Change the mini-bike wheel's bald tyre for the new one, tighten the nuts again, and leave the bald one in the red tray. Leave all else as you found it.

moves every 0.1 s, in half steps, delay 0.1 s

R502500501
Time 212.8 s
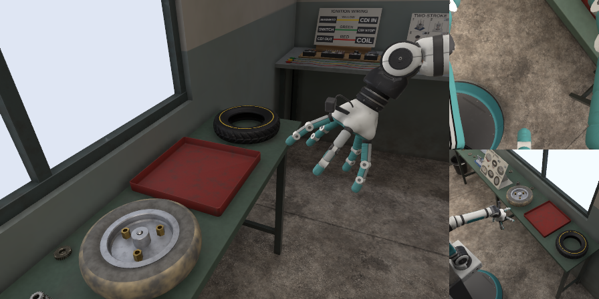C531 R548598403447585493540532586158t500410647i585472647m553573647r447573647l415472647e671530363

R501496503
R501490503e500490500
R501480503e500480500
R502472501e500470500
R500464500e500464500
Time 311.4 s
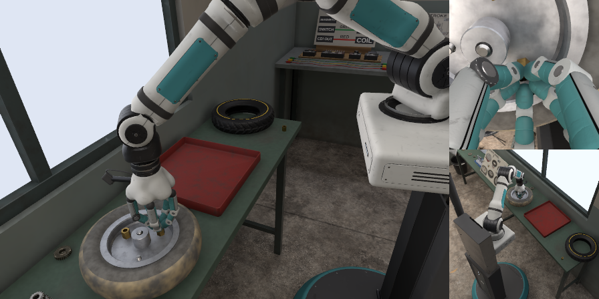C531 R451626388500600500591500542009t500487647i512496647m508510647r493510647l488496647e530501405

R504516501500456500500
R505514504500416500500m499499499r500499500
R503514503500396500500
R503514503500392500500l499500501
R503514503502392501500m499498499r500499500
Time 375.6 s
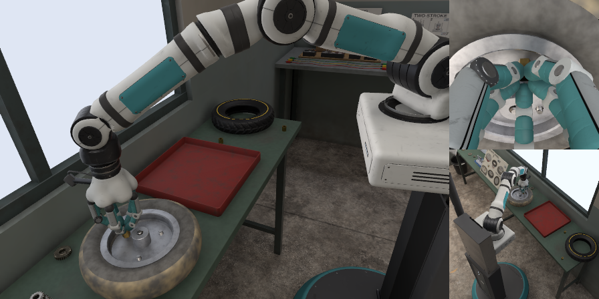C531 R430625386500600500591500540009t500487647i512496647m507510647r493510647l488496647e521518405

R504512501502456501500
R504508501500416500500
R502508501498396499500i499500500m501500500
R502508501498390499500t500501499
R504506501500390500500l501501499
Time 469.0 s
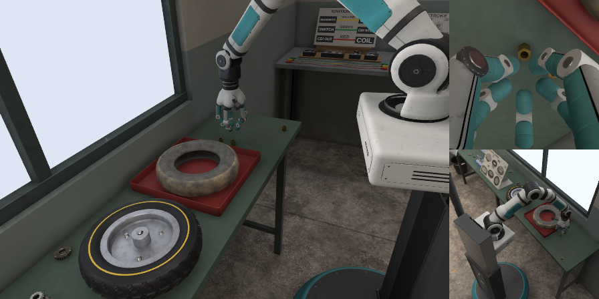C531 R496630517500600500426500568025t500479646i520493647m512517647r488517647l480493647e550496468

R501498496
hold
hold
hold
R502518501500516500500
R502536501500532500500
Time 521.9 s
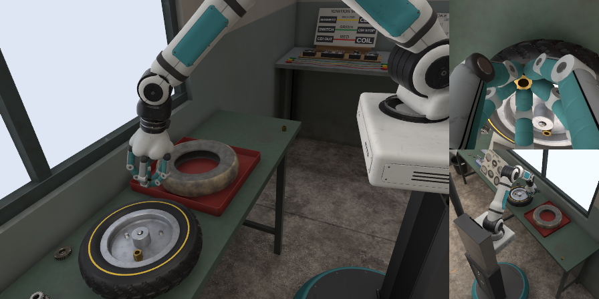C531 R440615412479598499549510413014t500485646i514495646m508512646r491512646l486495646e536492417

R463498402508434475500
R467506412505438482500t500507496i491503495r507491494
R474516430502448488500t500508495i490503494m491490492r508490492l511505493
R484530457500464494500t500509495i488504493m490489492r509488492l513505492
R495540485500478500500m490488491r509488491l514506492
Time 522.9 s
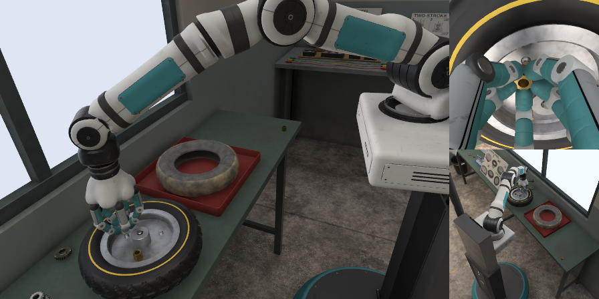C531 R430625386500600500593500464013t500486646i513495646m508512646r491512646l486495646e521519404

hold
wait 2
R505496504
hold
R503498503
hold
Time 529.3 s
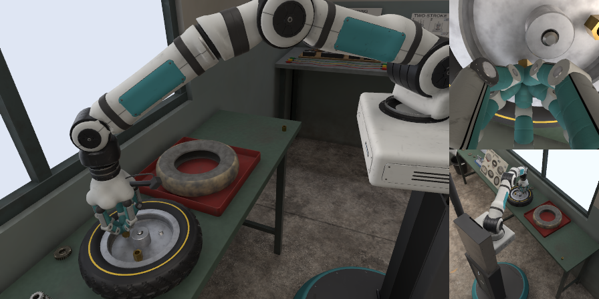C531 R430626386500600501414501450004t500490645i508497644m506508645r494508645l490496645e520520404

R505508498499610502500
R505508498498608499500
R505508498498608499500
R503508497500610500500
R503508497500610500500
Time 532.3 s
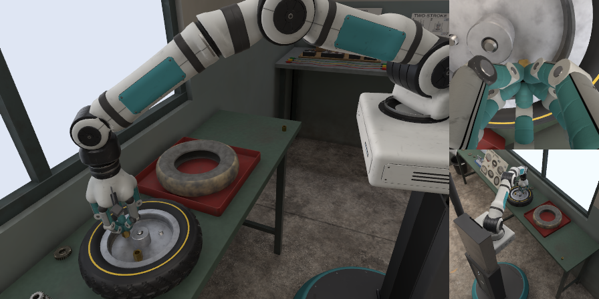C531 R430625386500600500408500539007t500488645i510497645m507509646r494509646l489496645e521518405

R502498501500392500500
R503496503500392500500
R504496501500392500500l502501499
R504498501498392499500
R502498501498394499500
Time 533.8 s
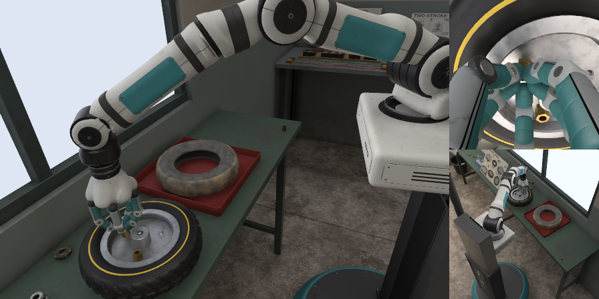C531 R430625386500600500584500446007t500488645i510497645m507510646r494509646l489496645e521518404

R504498501500406500500
R504498501500446500500
R502498501500482500500
hold
hold
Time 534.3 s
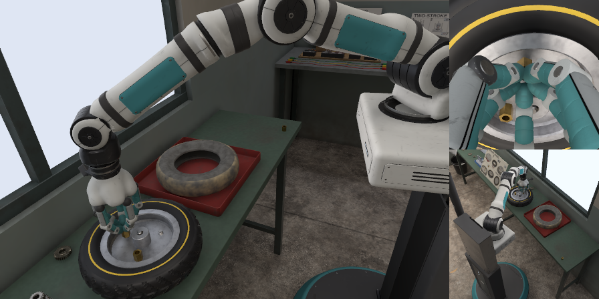C531 R430625386500600500600500498007t500488645i510497645m507510646r494509646l489496645e521518404

R503508503
R503516503498508499500
R504514501498544499500
R504512501500584500500
R502512501500604500500
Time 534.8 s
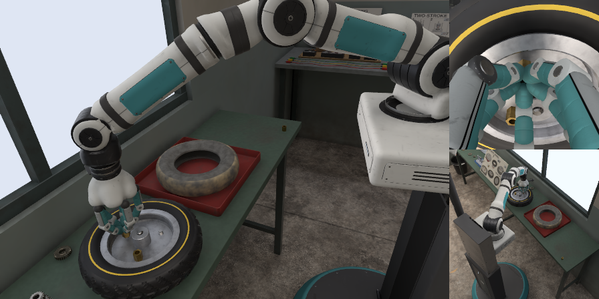C531 R430626386500600500597500476006t500488645i509496645m506508645r493509646l489496645e520519405

R502512501500608500500
R504512500500610500500
R504512500500610500500i499502500
R504510500500608500500r502497499
R504510500500608500500i500502500
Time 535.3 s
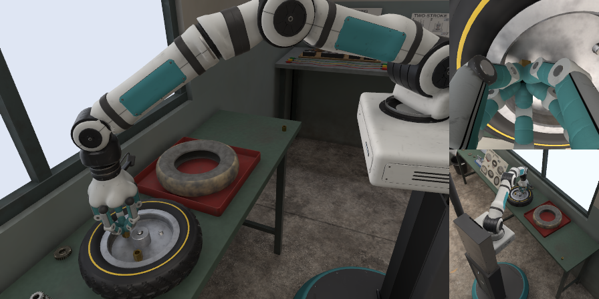C531 R430626386500600500534500406006t500488645i509496645m506508645r493509646l489496645e520520404

R504510500500610500500m497499500
R504510500500610500500
R504510500500608500500
R504510501500608500500m497500500
R504510501500610500500i501503500r503498498
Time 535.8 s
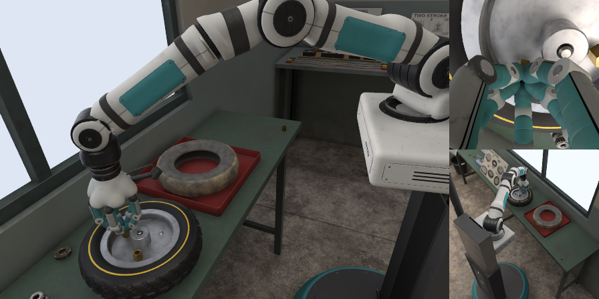C531 R430626386500600500440500420005t500487646i509495644m505507644r493508646l489496646e520520404

R504510501500610500500m497500500
R504510501500608500500
R504510501500608500500t500502499m497500500r502498498
R506510502500610500500t500505498i497504498m495497498r505495496l507503497
R506508500500610500500t500509495i491505494m493493494r509490492l512504493
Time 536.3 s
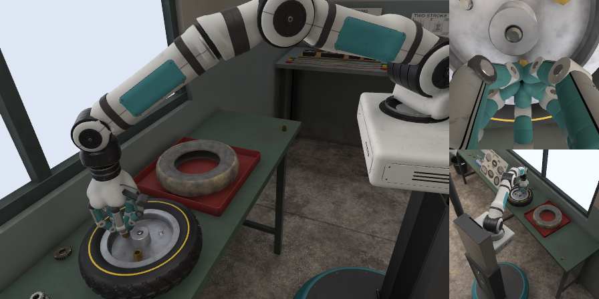C531 R430626386500600500400500507005t500488646i509496644m504506644r492508646l489496646e520520404

R506508500501610498500t500510495i490505493m493491493r510489491l513505492
R506508500501608498500i489505493
R504508500500608500500
R504508500500610500500m494492494
R504508500500610500500
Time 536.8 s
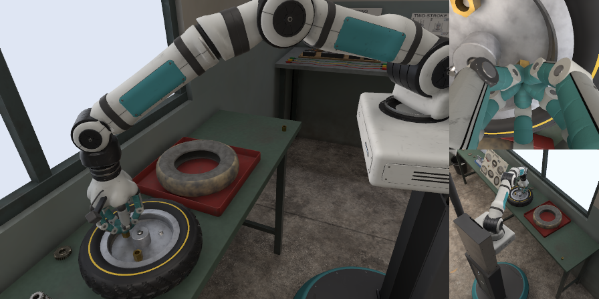C531 R430626387500600500451500587003t500490645i509497644m504506644r493508646l489496645e520520404

R504508500500608500500i489504494
R504508500500608500500i488504494m495492494
R504508500499610502500
R504508500499610502500
R503508499498608499500t500497502i504499503m503503503r500502501l498499502
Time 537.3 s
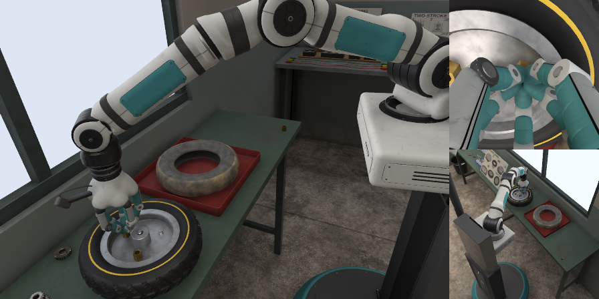C531 R430626386500600500547500588003t500490645i509497644m504507644r493508646l490497645e520519404

R503508499498608499500t500499501i502500501m502501501r501499500l501500500
R504502500500582500500t500498501i503499502m503502502r500501501l499500501
R506494502500538500500
R506492502500484500500
R503492503500432500500t500501500
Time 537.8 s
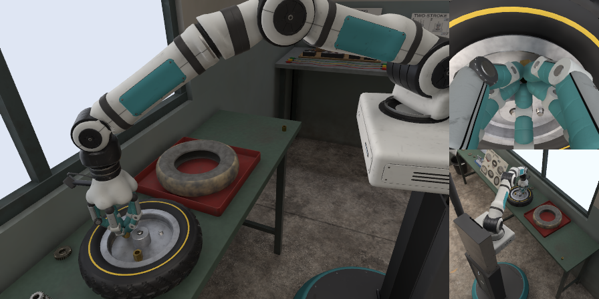C531 R430626386500600500590500543009t500487647i512496646m507509646r492510647l488496647e521519404

R504494501500402500500
R504496501500394500500
R502498501500392500500
R502498501500392500500
R504498501500394500500
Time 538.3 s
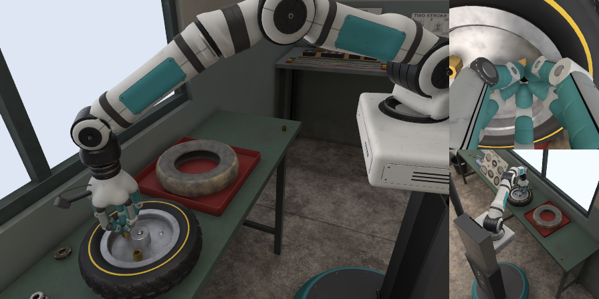C531 R430625386500600500522500598009t500487647i512496646m507510646r492511647l488496647e521518404

R504498501498394499500
R502498501498392499500
R501498503500392500500
R503496503500392500500
R504496501500392500500
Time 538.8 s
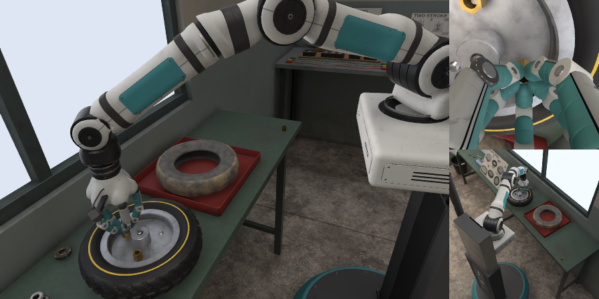C531 R430625386500600500430500572009t500487647i512496646m507510646r492511647l488496647e521519405

R502498501500394500500
R502498501500394500500
R504498501500392500500
R504498501500392500500
R504498501500392500500
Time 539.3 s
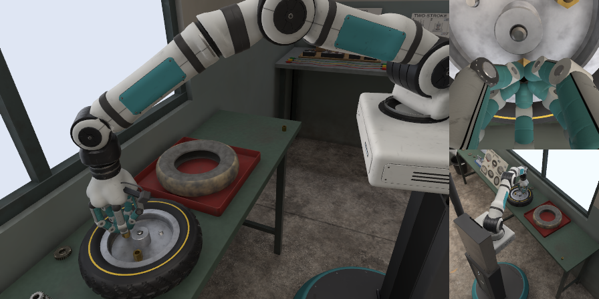C531 R430625386500600500402500481009t500487647i512496646m507510646r492511647l488496647e521518404

R502498501500394500500
R502498501500394500500
R502498501500392500500
R504496501500392500500
R504496501500392500500
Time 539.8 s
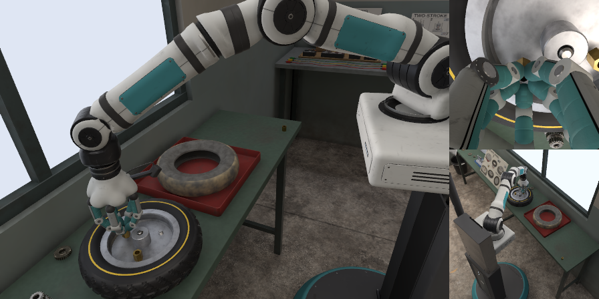C531 R430625386500600500462500407009t500487647i512496646m507510646r492511647l488496647e521519404

R504498501500394500500
R502498501500394500500
R502498501500392500500
R504498501500392500500
R504498501500392500500
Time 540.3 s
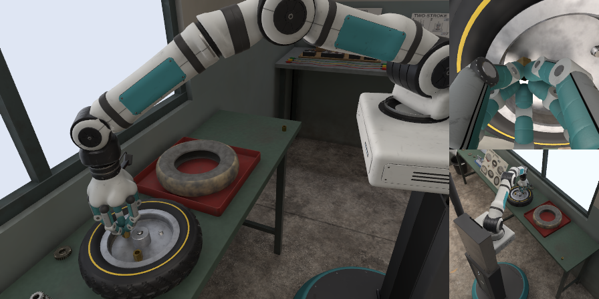C531 R430625386500600500557500418009t500487647i512496646m507510646r492511647l488496647e521518404

R501496503498392499500
R501496503498394499500
R504498501500406500500
R504498501499446502500
R502498501499482502500
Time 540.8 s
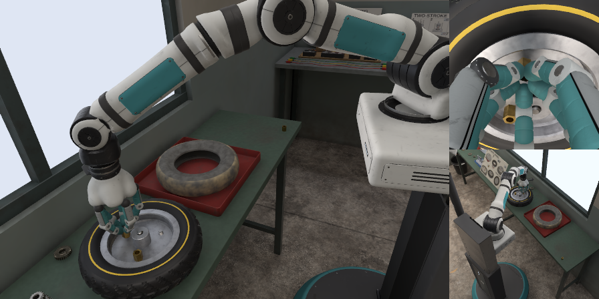C531 R430625386500600500600500495009t500487647i512496646m507510646r492511647l488496647e521519405

hold
hold
R504508501
R504516501500508500500
R504512501500544500500
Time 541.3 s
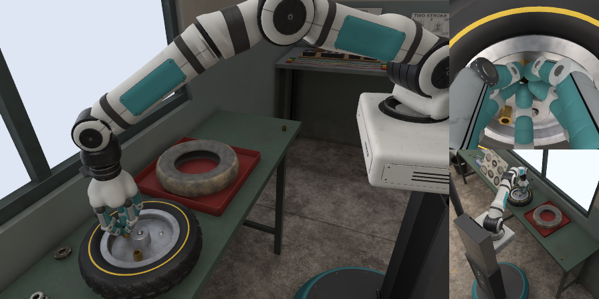C531 R430626386500600500600500497009t500487647i512496646m507510646r492510647l488496647e521519405

R502510501500584500500m500500501
R502510501500604500500r501499499
R504510501500608500500i500501501
R504510501500610500500
R504510501500610500500
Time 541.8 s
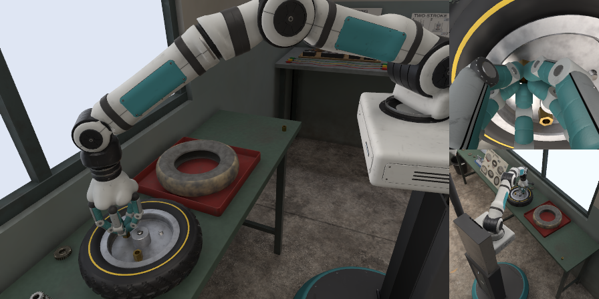C531 R430626386500600500568500426009t500487647i511496646m507509646r492510647l488496647e520520404

R504510501500608500500m500501501
R504510501500608500500
R504510501500610500500
R504510501500610500500i500502501
R504510501500610500500m501502502
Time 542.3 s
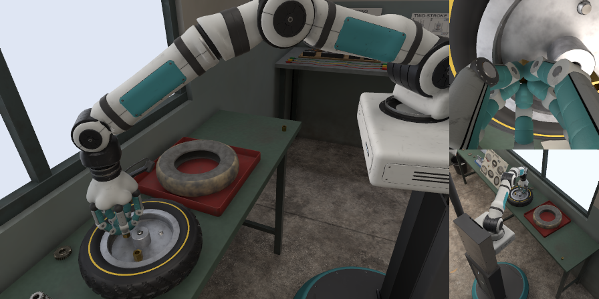C531 R430626386500600500475500403009t500487647i511495647m507509646r492510647l488496647e520520404

R504510501500608500500
R504510501500608500500i501502500
R504510501500610500500
R504510501500610500500
R504510501500608500500i502503500m502503502l501500500
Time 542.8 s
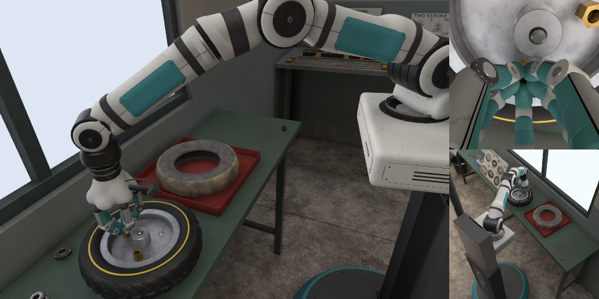C531 R430626386500600500405500468008t500487647i511496647m506509646r492510647l488496647e520520405

R504510501500608500500
R504510501500610500500
R506508500500610500500i500501500
R504508500500608500500i499500500
R504508500500608500500m501501500
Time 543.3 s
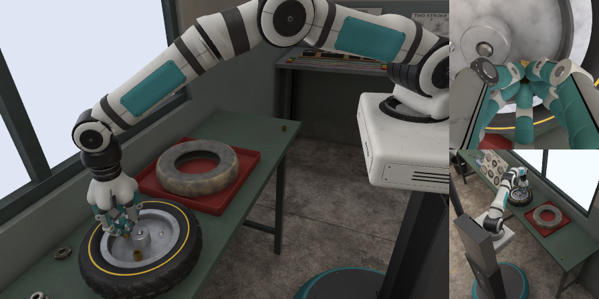C531 R430627386500600500422500562010t500488647i513497647m508511648r493511647l488497647e520520405

R504506500500610500500l502499500
R504506500500610500500t500501499i498499499m500500499
R504506500500608500500m500499499
R504506501500608500500m499498499r500498499l502499499
R504506501500610500500
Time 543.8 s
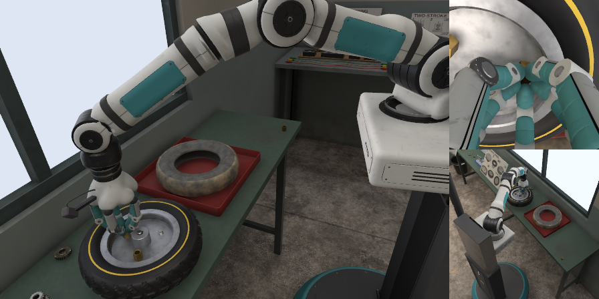C531 R430627386500600500509500600011t500488646i512497647m509512648r493511647l488497647e520520404

R504506500500610500500m498498499r500497499l502498499
R504506500500608500500i498499499m498497499
R504506500500608500500i497499499r500497500
R504500501500582500500
R504492500500538500500m497497498
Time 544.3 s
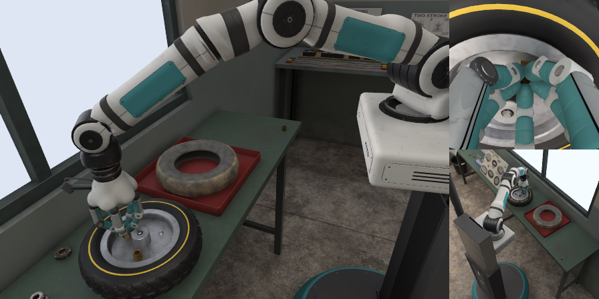C531 R430627386500600500587500549010t500488646i512496647m509511648r493510647l489497646e520520404

R503488499500482500500t500501500m497497498r499497499l501499500
R502490501500432500500i499500500r500499499
R503494503499402502500t500501500m499499500r500500499l500501500
R504496501497394501500i500501500m500500499r500501500
R504496501500394500500m500501500
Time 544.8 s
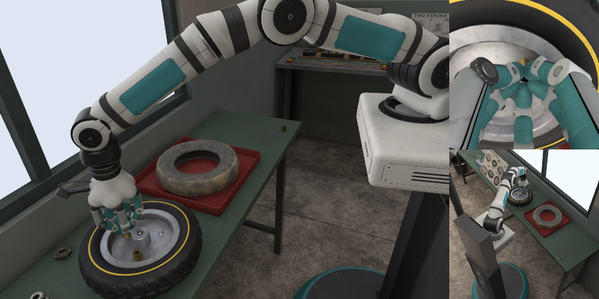C531 R430626386500600500558500581008t500487647i512496647m507510647r492509647l488496647e521519404

R502498501500392500500m500500499
R502500501500392500500
R503498503500394500500m500499500
R503498503500394500500
R502496501500392500500
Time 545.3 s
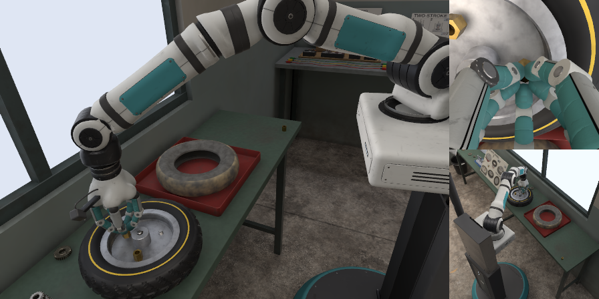C531 R430626386500600500464500593009t500488647i512496647m508510647r492510647l488496647e521518404

R502498501500392500500
R504498501500392500500
R504498501500392500500
R502498501500394500500
R502498501500394500500
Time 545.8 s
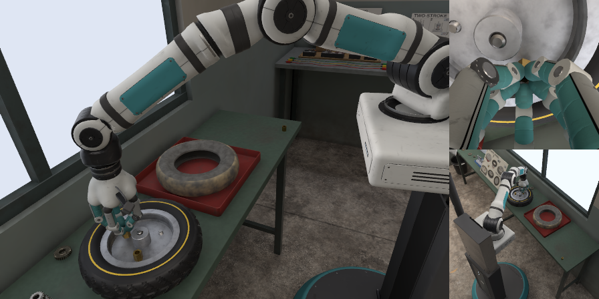C531 R430626386500600500402500520009t500488647i512496647m507510647r492510647l488496647e521518404

R504498501500392500500
R504496501500392500500
R502496501500392500500
R502498501500392500500
R504500501500394500500
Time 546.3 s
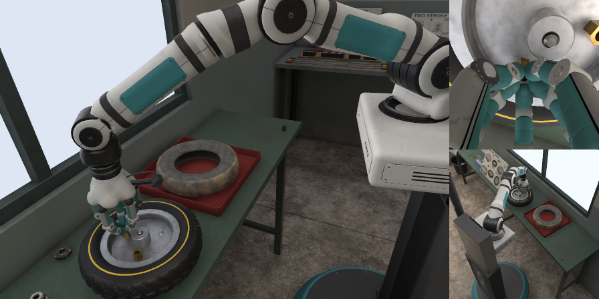C531 R430625386500600500430500429009t500488647i512496647m507510647r492510647l488496647e521518404

R503498503500394500500
R501496503500392500500
R502496501500392500500
R504498501500394500500
R504498501500394500500
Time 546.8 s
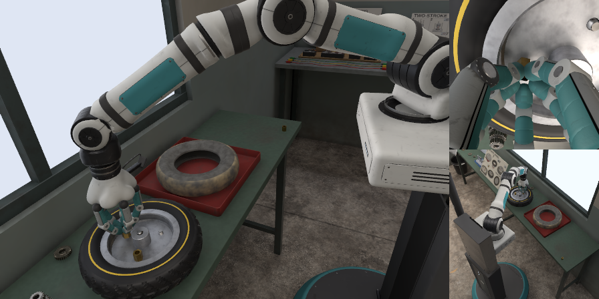C531 R430626386500600500521500402009t500488647i512496647m507510647r492510647l488496647e521519405

R504498501500392500500
R502498501500392500500
R502498501500392500500
R502496501500392500500
R504496501499406502500
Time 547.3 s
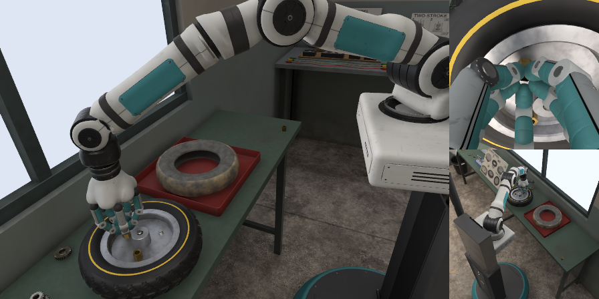C531 R430626386500600500593500464009t500488647i512496647m507510647r492510647l488496647e521519404

R504496501499446502500
R504498501500482500500
hold
hold
R501508503
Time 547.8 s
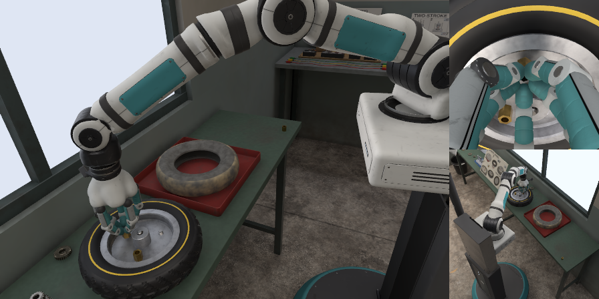C531 R430626386500600500600500498009t500488647i512496647m507510647r492510647l488496647e521519404

R501516503500508500500
R504512501500544500500
R504510501500584500500r501499500
R504510501500604500500
R504510501500610500500
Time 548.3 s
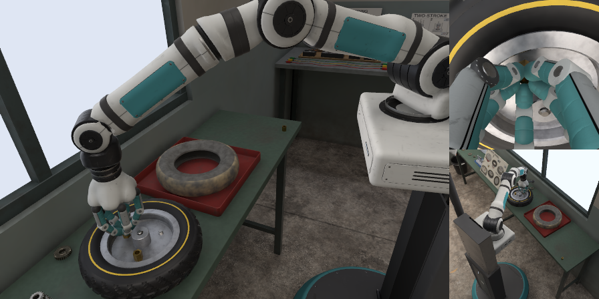C531 R430627386500600500591500458009t500488647i512496647m508510647r493511647l488497647e520520404

R504510501500610500500m499499500r501499499
R504510501500610500500
R504510501500608500500r500499499l501499500
R504510501500608500500m498500500
R504510501500610500500i499501500
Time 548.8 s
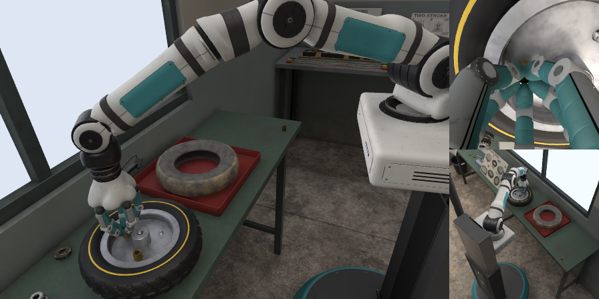C531 R430627386500600500515500401009t500488647i512496647m508509647r493510647l488496647e520520404

R504508501500610500500l502500499
R504508501500608500500
R504508500500608500500i499501499
R504508500500610500500
R504508501500610500500t500501499i499502499
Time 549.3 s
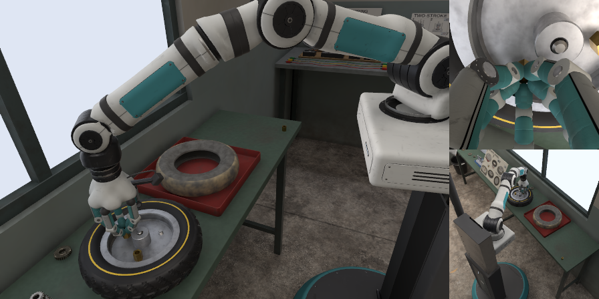C531 R430627386500600500425500434008t500488647i511495647m507509647r492510646l488496647e520520404

R504508501500608500500r501500500
R504508500500608500500
R504508500500610500500
R504508500500610500500m499501500l503501499
R504508500500608500500
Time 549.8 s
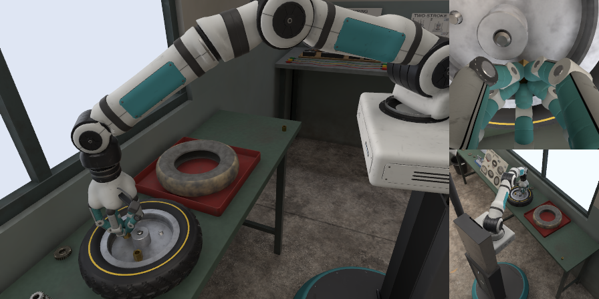C531 R430627386500600501404500527008t500488646i512496646m507509647r492510647l487496647e520520404

R504508500500608500500r501499500
R504508500499610502500t500501500
R504508500499610502500i499501500l504500499
R504508500498608499500t500501500i499500500r502498499
R504508501498608499500
